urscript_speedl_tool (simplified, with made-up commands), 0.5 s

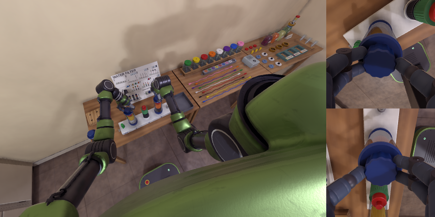R -42 756 535, 0 100 -1, 57 -1 -82, 35, tips 0 -27 144, 12 25 146, -12 25 146. L -250 756 428, 0 100 1, 98 0 -17, 35, tips 0 26 144, 12 -26 146, -12 -26 146. Base. Camera 1009, 0 87 50, 100 0 0

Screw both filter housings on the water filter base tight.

right: speedl(in_tool([0.002, -0.002, 0.000, 0.02, 0.00, -0.47]), a=5)
right: rq_move(211)
right: set_thumb([0.000, -0.041, 0.012])
right: set_index([0.000, 0.039, 0.012])
right: set_middle([0.000, 0.038, 0.012])
left: speedl(in_tool([0.001, -0.002, 0.000, 0.01, 0.00, -0.45]), a=5)
left: rq_move(209)
left: set_thumb([0.000, 0.045, 0.014])
left: set_index([0.000, -0.035, 0.009])
left: set_middle([0.000, -0.034, 0.009])
set_base([0.000, 0.000, 0.000])
